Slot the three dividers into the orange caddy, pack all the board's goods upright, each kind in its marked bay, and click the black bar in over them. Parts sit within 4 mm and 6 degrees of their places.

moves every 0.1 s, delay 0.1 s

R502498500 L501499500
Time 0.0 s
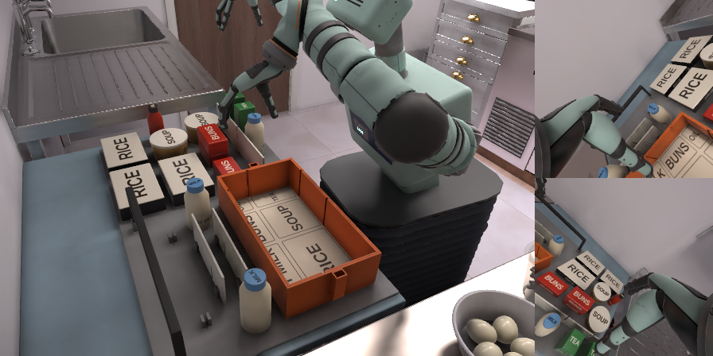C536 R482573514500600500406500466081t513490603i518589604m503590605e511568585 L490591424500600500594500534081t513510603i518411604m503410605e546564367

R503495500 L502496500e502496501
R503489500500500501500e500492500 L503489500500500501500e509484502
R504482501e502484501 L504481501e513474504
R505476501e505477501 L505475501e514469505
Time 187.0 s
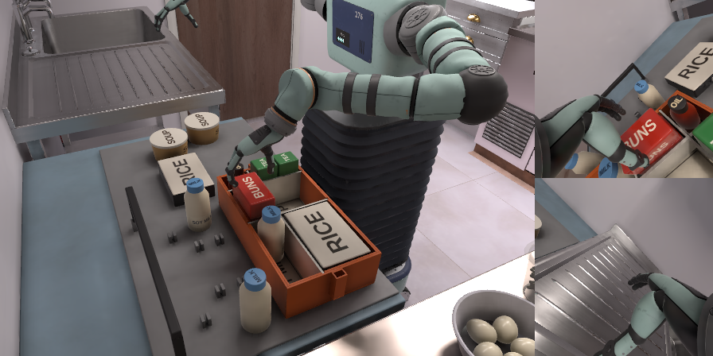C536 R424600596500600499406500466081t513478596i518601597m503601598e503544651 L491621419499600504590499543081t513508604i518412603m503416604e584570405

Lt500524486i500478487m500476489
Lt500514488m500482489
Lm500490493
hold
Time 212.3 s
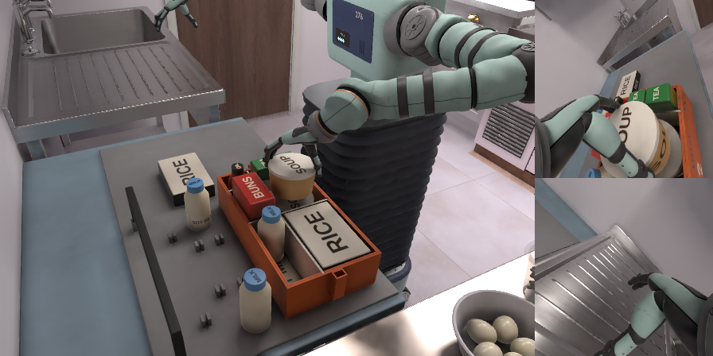C536 R424600596500600500406500466081t513478596i518601597m503601598e503544651 L512624430495600503594506466081t512516600i518405601m504407604e605562407

L500502501504500499500
L501506501
L501509501501500500500
L501508501
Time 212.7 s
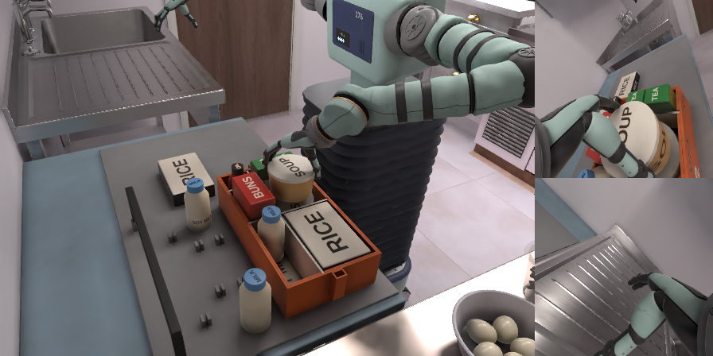C536 R424600596500600500406500466081t513478596i518601597m503601598e503544651 L512627430496600507594506466081t512516600i518405601m504407604e604565407

L501507500
L501505500
L501502500
L501500500
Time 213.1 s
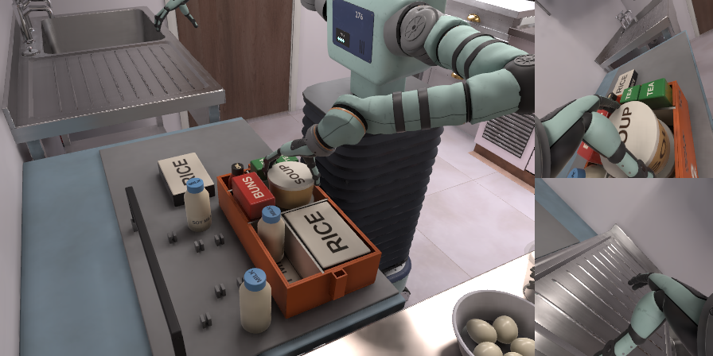C536 R424600596500600500406500466081t513478596i518601597m503601598e503544651 L512630430496600508594506466081t512516600i518405601m504407604e604567407

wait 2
Lt500478505
hold
L501498501t499483504i499514504m501508501
L501499501t500495502i499505502m500503501
Lt500501500i500499500m500499500
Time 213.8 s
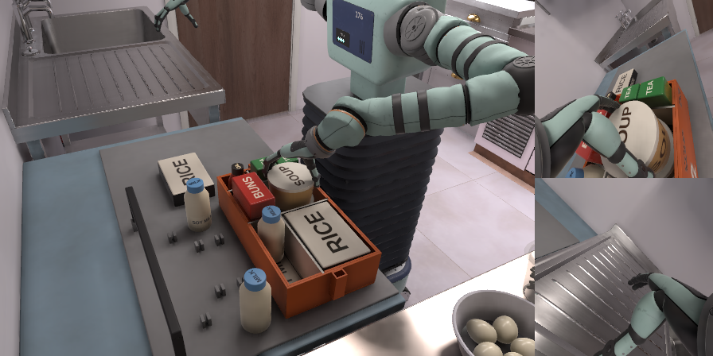C536 R424600596500600500406500466081t513478596i518601597m503601598e503544651 L512631430496600508594506466081t512517600i518403600m503405604e604567407

Lt500502499i500499499m500499499
Lt499502498i500499499m500499498
L501497501t498502498m500498498
Lt504505496i500495496m500493495
L501497500t499508494i500493495m500491493
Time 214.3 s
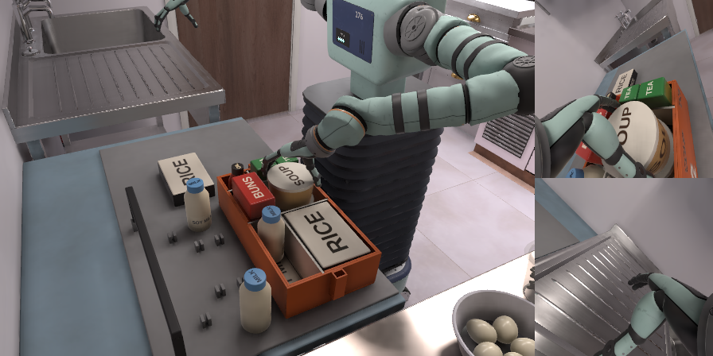C536 R424600596500600500406500466081t513478596i518601597m503601598e503544651 L512630431496600508594506466081t512520598i518401599m503402601e604567407

Lt501506496i499495496m500493495
L501496500t499502498m500497498
L501493500
L500487501t500499501
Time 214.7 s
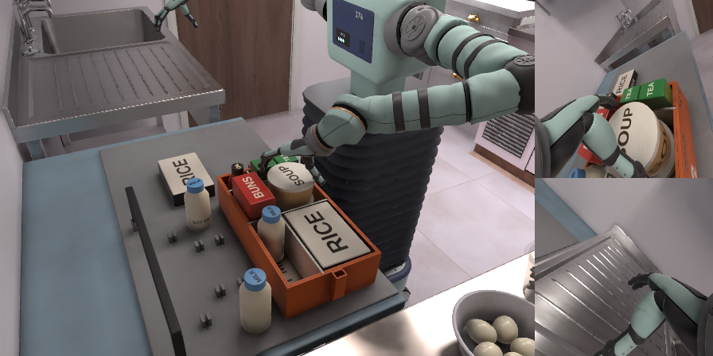C536 R424600596500600500406500466081t513478596i518601597m503601598e503544651 L512629430496600507594506466081t513526594i518397595m503395596e604566407

L498482502500499500500
L492481505500496500500
L484483509500494500500
L473487514499491500500
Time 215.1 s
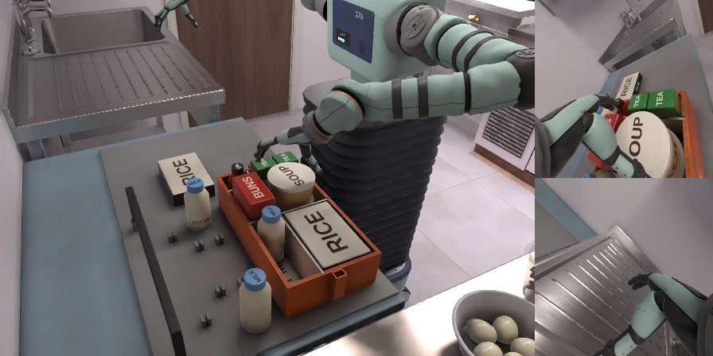C536 R424600596500600500406500466081t513478596i518601597m503601598e503544651 L508622433496600507595506471081t512525595i518396595m503395596e602565406

L464491518499487500500
L457495522499484500500
L452499525499483501500
L450504526498483501500
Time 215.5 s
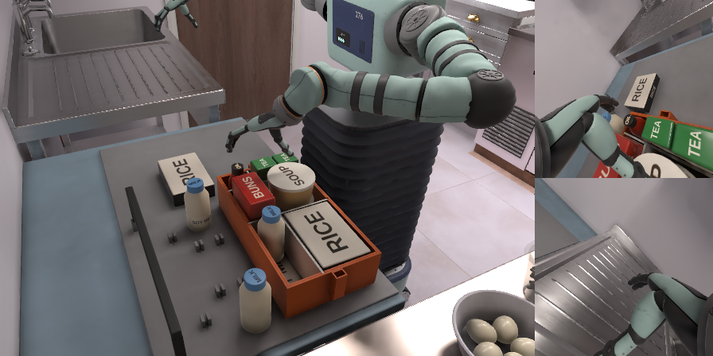C536 R424600596500600500406500466081t513478596i518601597m503601598e503544651 L490620442496600505600505493081t512525594i517396595m503395596e582575406

L451510526498482501500
L451518526498482501500
L452524526498483501500
L453528525498483501500
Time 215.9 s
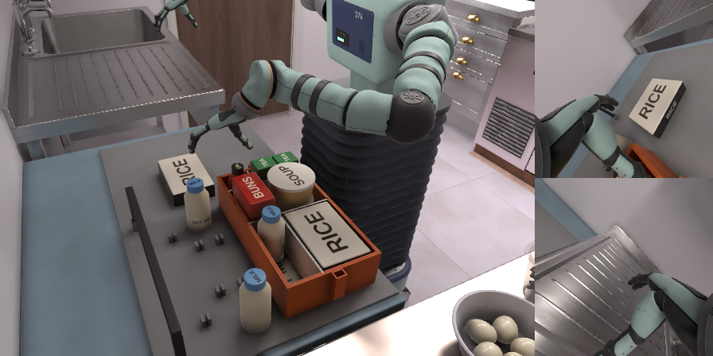C536 R424600596500600500406500466081t513478596i518601597m503601598e503544651 L467628453495600502598504519081t512525594i517396595m503395596e555587415

L455531523498484501500
L463529520498487501500
L471523516499489501500
L481516511499492501500
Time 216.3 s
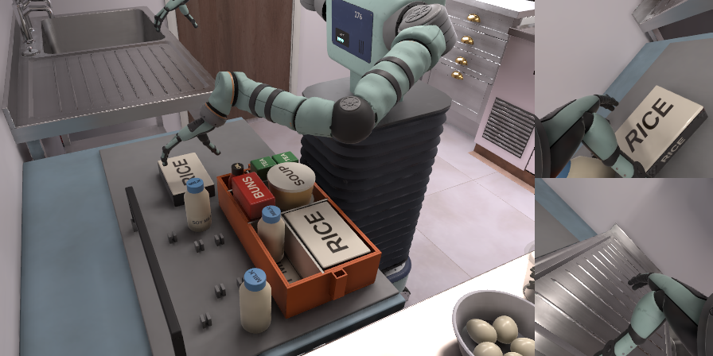C536 R424600596500600499406500466081t513478596i518601597m503601598e503544651 L450640461496600499592504539081t512525594i517396595m503395596e537595431

L490510506499496501500
L497504502
hold
L501499500500500500500
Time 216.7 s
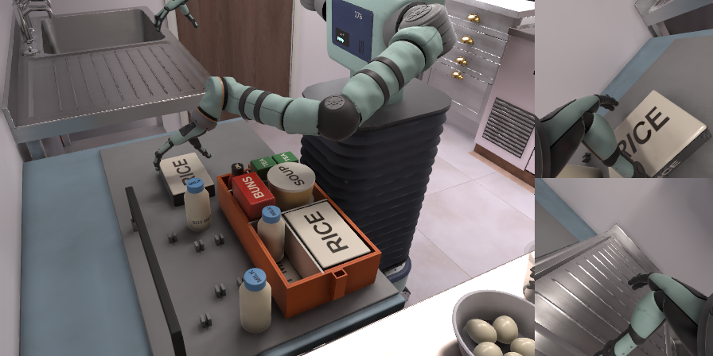C536 R424600596500600499406500466081t513478596i518601597m503601598e503544651 L447643463495600498590505543081t512525594i517396595m503395596e535596435

hold
hold
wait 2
L502499499
L502499498
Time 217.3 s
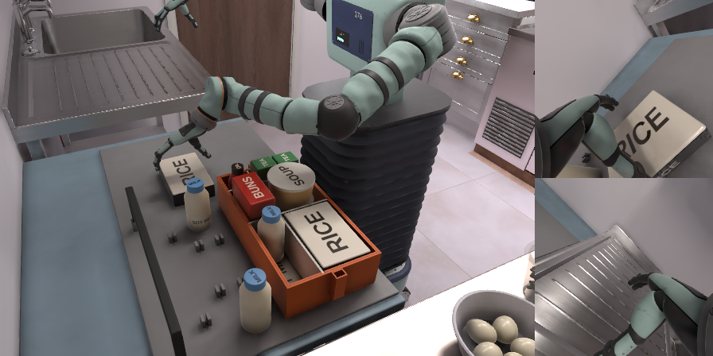C536 R424600596500600499406500466081t513478596i518601597m503601598e503544651 L447643463495600498590505543081t512525594i517396595m503395596e535597435

hold
hold
hold
L501500500
L501503500
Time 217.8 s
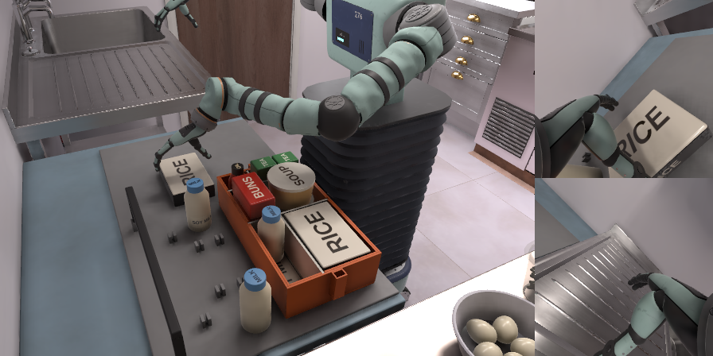C536 R424600596500600499406500466081t513478596i518601597m503601598e503544651 L447644463495600498590505543081t512525594i517396595m503395596e535597435

L501508499
L502512499
L502513500
L502512499
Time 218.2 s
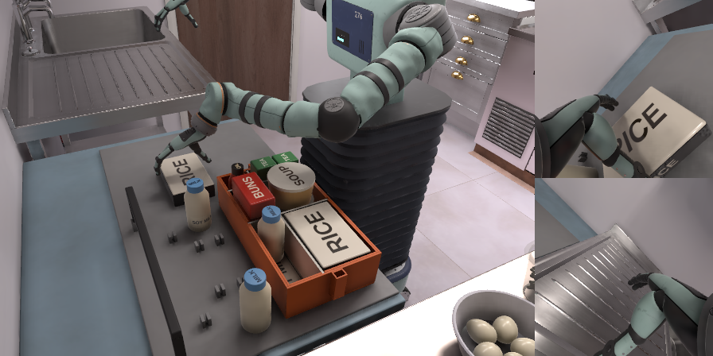C536 R424600596500600499406500466081t513478596i518601597m503601598e503544651 L447648463495600498590505543081t512525594i517396595m503395596e535599436

L501509499e499501502
L501505500
L501501500
hold
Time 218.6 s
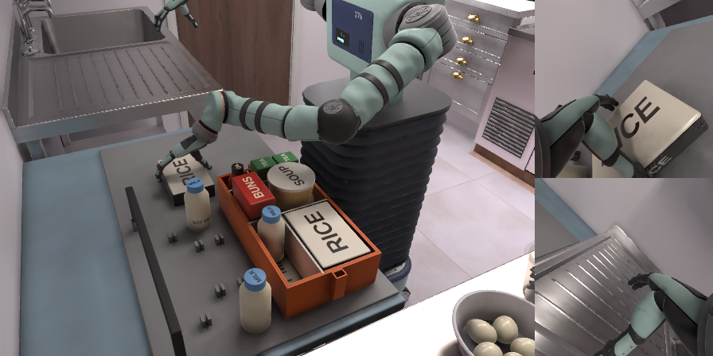C536 R424600596500600499406500466081t513478596i518601597m503601598e503544651 L447652463495600498590505543081t512525594i517396595m503395596e535600437

L502499499
hold
Lt500498501i500502502m500504502
Lt500493505i500508506m500509506
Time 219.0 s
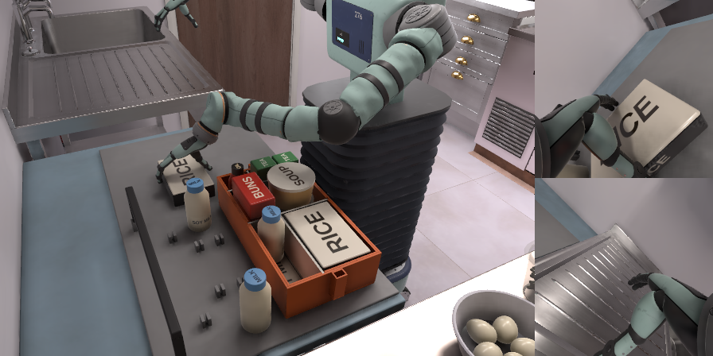C536 R424600596500600499406500466081t513478596i518601597m503601598e503544651 L447652463495600498590505543081t512525594i517396595m503396596e535600437

L501498500t500489507i500511507m500511507
Lt500492505i500502500m500500499
Lt501498500i500501499m500497497
Lt501497500i500502500m500498497
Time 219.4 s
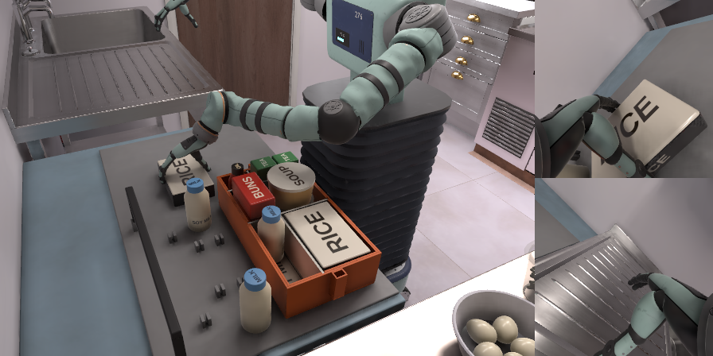C536 R424600596500600499406500466081t513478596i518601597m503601598e503544651 L447652463495600498590505543081t512521598i517401599m503402600e535600437

Lt501494502i500507504m500503502
Lt500494503i500508504
Lt500494503m500504502
Lt500492503i500509503m500504501
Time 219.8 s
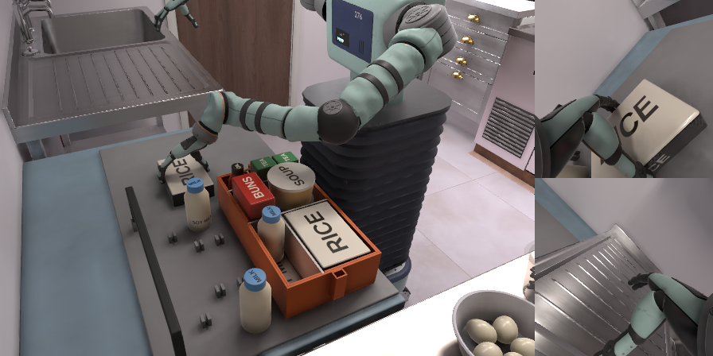C536 R424600596500600499406500466081t513478596i518601597m503601598e503544651 L447652463495600498590505543081t513519599i518403599m503403601e535600437

Lt500490504i500510504m500504501
Lt500490504i500510504m500504501
Lt500489504i500511504m500504501
Lt500488504m500505501
Lt501487504i500512504
Lt501487504i500513504
Lt501486505i500514505m500506502
Lt500485505i499515505
L502498500
L501496500t501482505i499516505m500507502
L501493499
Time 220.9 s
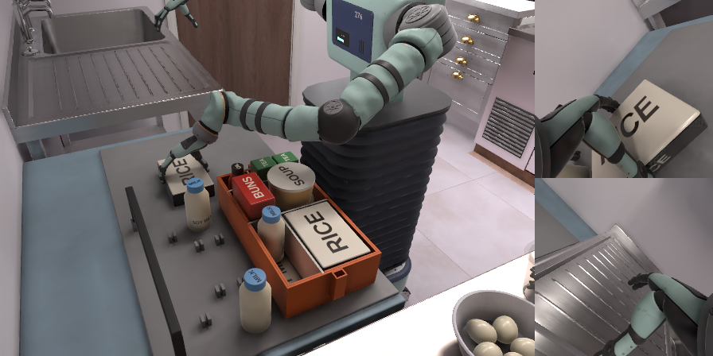C536 R424600596500600499406500466081t513478596i518601597m503601598e503544651 L447652463495600498590505543081t512517599i517404600m503404601e535600437

L501487499t501480505i500517505m500507501
L501473500
L502461500t500478506i499518505m500508501
L503454499
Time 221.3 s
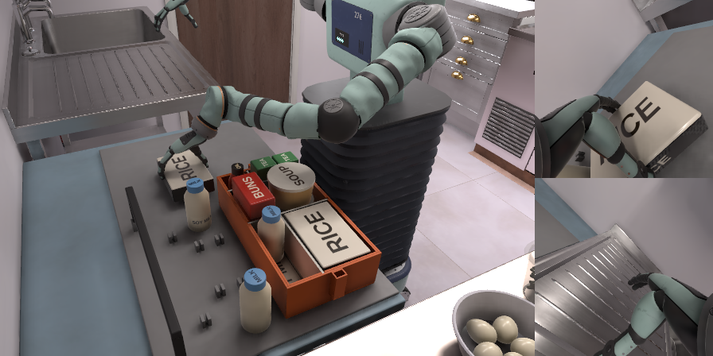C536 R424600596500600499406500466081t513478596i518601597m503601598e503544651 L447645463495600498590505543081t513517600i518404600m503405602e535596435

L505453497t500476506i499520505m500509502
L509457494e501478489
L513461490
L518467486
